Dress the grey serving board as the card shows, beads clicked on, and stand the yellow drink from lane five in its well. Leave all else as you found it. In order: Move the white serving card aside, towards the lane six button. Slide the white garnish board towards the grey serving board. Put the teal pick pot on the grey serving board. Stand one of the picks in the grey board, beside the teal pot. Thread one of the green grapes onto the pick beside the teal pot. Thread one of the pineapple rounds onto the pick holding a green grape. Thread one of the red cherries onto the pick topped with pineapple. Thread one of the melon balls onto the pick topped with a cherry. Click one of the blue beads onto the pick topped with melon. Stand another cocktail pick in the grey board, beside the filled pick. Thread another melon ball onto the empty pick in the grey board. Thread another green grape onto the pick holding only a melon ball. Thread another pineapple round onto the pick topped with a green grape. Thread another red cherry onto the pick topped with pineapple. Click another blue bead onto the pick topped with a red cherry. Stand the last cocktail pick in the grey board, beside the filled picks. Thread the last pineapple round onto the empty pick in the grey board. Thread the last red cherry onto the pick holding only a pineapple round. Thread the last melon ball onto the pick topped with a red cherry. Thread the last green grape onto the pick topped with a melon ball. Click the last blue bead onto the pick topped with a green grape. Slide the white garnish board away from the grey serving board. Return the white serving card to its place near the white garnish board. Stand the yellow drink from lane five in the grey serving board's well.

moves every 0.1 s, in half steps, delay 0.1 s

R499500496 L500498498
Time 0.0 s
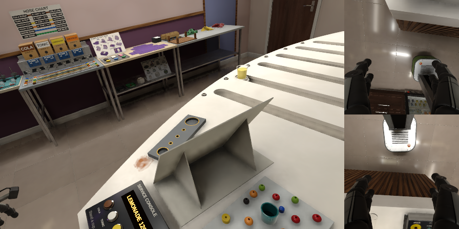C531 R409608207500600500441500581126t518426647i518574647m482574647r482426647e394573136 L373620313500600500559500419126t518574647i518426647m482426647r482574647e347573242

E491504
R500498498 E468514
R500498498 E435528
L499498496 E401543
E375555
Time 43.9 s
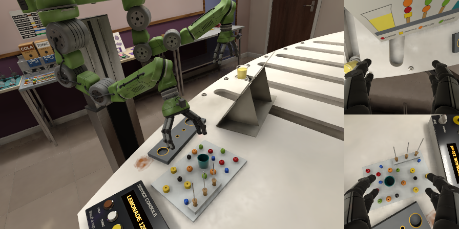C531 R499608383521586454409500458107t518438647i518561647m482561647r482439647e417577439 L564586524500600500422500438126t518574647i518426647m482426647r482574647e492551526

R517516499497540500500t500506500i500489500m500488500r500512500
R518518501497540500500t500506500i500489500m500488500r500512500
R518518501499540499500t500507500i500489500m500488500r500512500
R517518499499540499500t500507500i500488500m500488500r500512500
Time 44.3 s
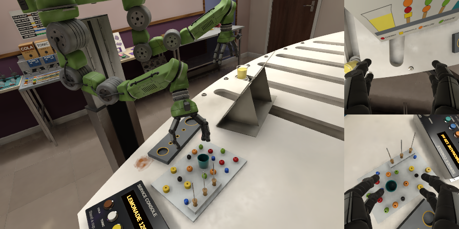C531 R503612382507586449401499486086t518446647i518548647m482546647r482453647e426576437 L564586524500600500422500438126t518574647i518426647m482426647r482574647e492551526

R517516499499540499500t500508500i500489500m500495500r500510500
R517516499497540500500t500509500i500495500m500495500r500505500
R517516499497538500500t500509500i500496500m500496500r500503500
R515516498499538499500t500509500
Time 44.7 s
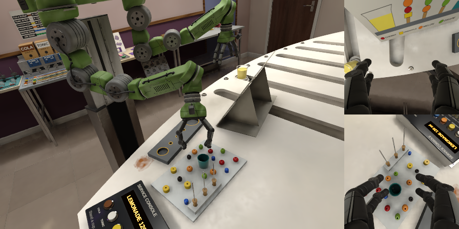C531 R506615382493585447401499511068t518455647i518539647m482540647r482462647e435574436 L564586524500600500422500438126t518574647i518426647m482426647r482574647e492551526

R514516499499540499500t500500499i500494499m500494499r500506499
R511514500499538499500t500506499i500486498m500486498r500514498
R510512498499536499500t500501500i500499500m500499500r500501500
R508516497500528500500t500509499i500494499m500494499r500506499
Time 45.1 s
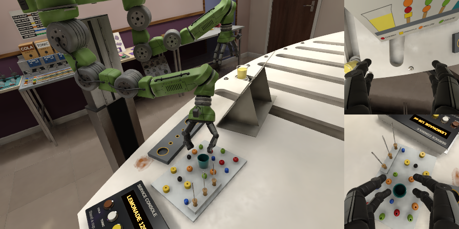C531 R509618382479584450408500538053t518462646i518530646m482530645r482470646e446570434 L564586524500600500422500438126t518574647i518426647m482426647r482574647e492551526

R508526500500516500500t500501500i500507501m500507501r500492501
R506526500
hold
hold
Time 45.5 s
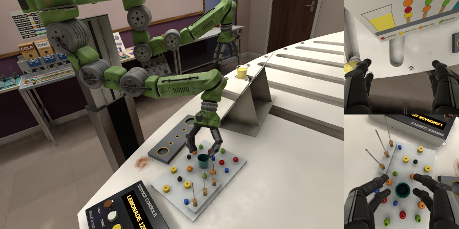C531 R511623382474584452412500548055t518464646i518535647m482535646r482464647e452568432 L564586524500600500422500438126t518574647i518426647m482426647r482574647e492551526

R497498500r500499500
Rm500501500
hold
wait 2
R497498497
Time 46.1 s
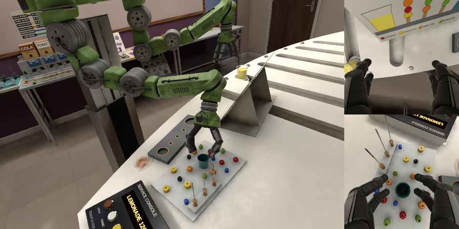C531 R511623382474584452412500547056t518464646i518536647m482536646r482463647e452568432 L564586524500600500422500438126t518574647i518426647m482426647r482574647e492551526

hold
hold
hold
R493520502
R490542502
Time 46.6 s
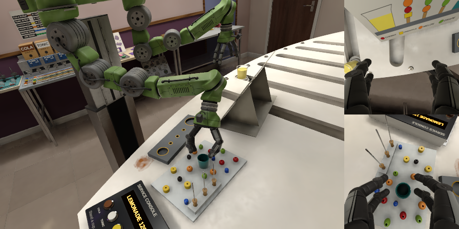C531 R511623382474584452412500547056t518464646i518536647m482536646r482463647e452568432 L564586524500600500422500438126t518574647i518426647m482426647r482574647e492551526

R490550502
R496540499
R496522499
hold
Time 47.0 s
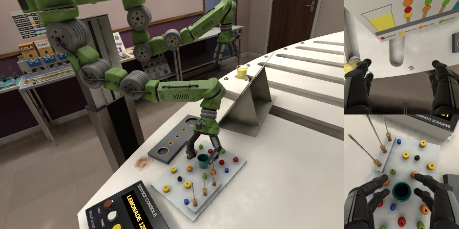C531 R510633382474584452412500548056t518464646i518536647m482536646r482463647e452571432 L564586524500600500422500438126t518574647i518426647m482426647r482574647e492551526

hold
hold
hold
R497500500t500503500i500497500m500497500r500503500
R497502500t500508500i500495500m500495500r500508500
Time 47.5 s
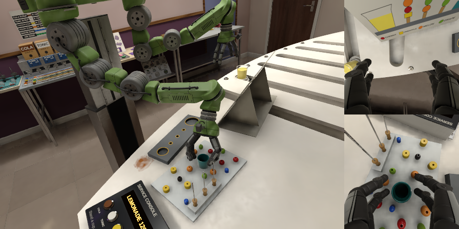C531 R510633382474584452412500547056t518464646i518536647m482536646r482463647e452572432 L564586524500600500422500438126t518574647i518426647m482426647r482574647e492551526

Rt500505500i500495500r500505500
Rt500505500i500495500m500495500r500505500
Rt500504500i500495500m500495500r500505500
Ri500495500m500495500
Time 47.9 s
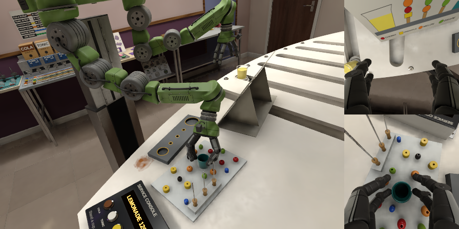C531 R510633382474584452412500547044t518470646i518531647m482531646r482469647e452572432 L564586524500600500422500438126t518574647i518426647m482426647r482574647e492551526

Ri500496499m500496499r500504499
R497496500t500506498i500489497m500489497r500512497
R497478500t500511496i500483494m500481494r500519494
R493456502t500509497i500486496m500483495r500518495
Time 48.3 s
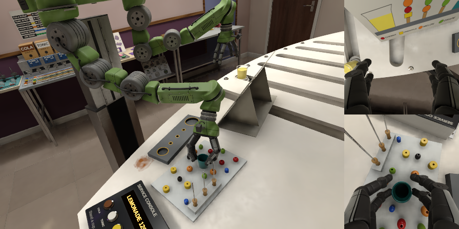C531 R510633382474584452412500547030t518476645i518522645m482528646r482472646e451571432 L564586524500600500422500438126t518574647i518426647m482426647r482574647e492551526

R475448512t500495502i500507503m500498501r500501501
R451458523500498500500
R432478532r500502500
R421496539499498501500m500496500
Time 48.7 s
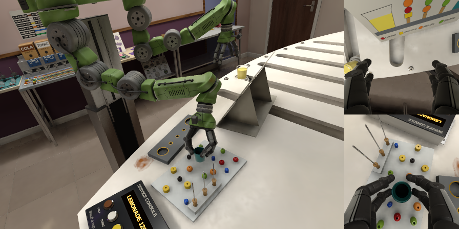C531 R506625385475584452412500547029t518476646i518521646m482529647r482471647e446572434 L564586524500600500422500438126t518574647i518426647m482426647r482574647e492551526

R418508542499498501500i500502500r500504499
R418510542500496503500m500495499r500504499
R420510540r500505499
R420510540501498501500m500495499
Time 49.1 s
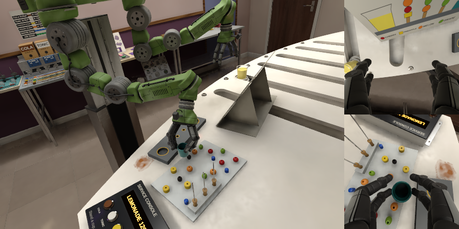C531 R488625394477584451410501544037t518474647i518526647m482529647r482471647e425579441 L564586524500600500422500438126t518574647i518426647m482426647r482574647e492551526

R421510541501498501500m500495499r500506499
R424508538500498503500m500494499
R439506531499498501500
R456506522m500493498r500507498
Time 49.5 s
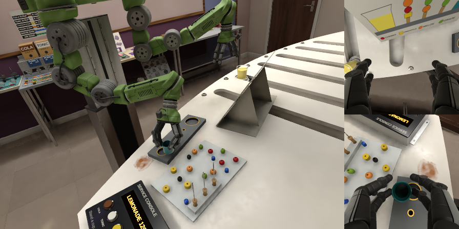C531 R473627402478584451409501542037t518474647i518526647m482528647r482471647e409581445 L564586524500600500422500438126t518574647i518426647m482426647r482574647e492551526

R476504511
hold
Rm500493498r500508498
R497500500m500492498
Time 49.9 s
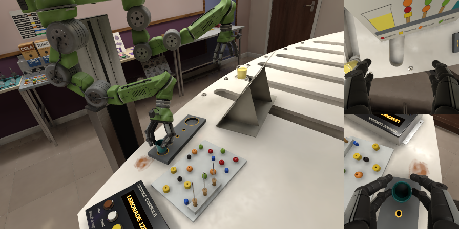C531 R469627404478584450409501542037t518474647i518526647m482528647r482472647e406581445 L564586524500600500422500438126t518574647i518426647m482426647r482574647e492551526

hold
R496500502r500509498
R497508503500498500500m500491498
R497516503
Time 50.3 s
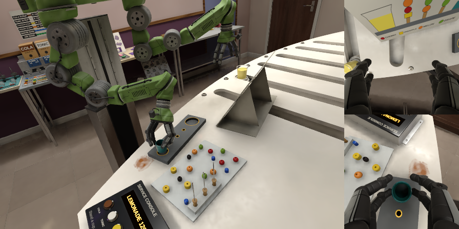C531 R469628404478584450409500542037t518474647i518526647m482528647r482472647e406581445 L564586524500600500422500438126t518574647i518426647m482426647r482574647e492551526

R499518501r500510498
R499516501
R497520500m500490498
R497520500
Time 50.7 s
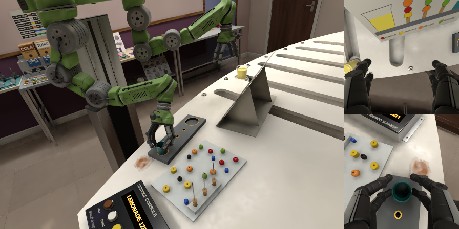C531 R469632404478584450409500541037t518474647i518526647m482528647r482472647e406583446 L564586524500600500422500438126t518574647i518426647m482426647r482574647e492551526

R497512500r500511498
Rm500489497
Rr500511497
hold
Rt500496500i500504500m500493498r500508497
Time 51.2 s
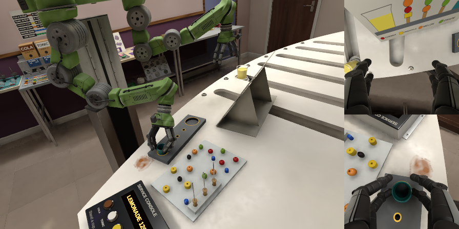C531 R469634405478584450409500541037t518474647i518526647m482528647r482472647e406584446 L564586524500600500422500438126t518574647i518426647m482426647r482574647e492551526

R497498500t500491500i500509500m500499498r500501498
Rt500489500i500511500m500503499r500497499
R497496500m500504499r500495499
Rm500506500r500495500
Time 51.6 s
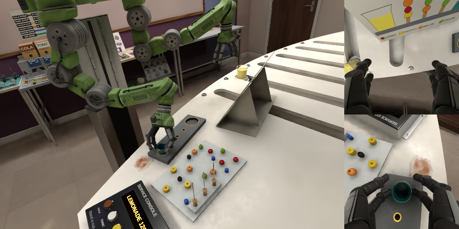C531 R469634405478584450409500541057t518463647i518536647m482530646r482470646e406584446 L564586524500600500422500438126t518574647i518426647m482426647r482574647e492551526

Rm500506501r500494501
R497498500m500506501r500494501
R497492500
R499482499
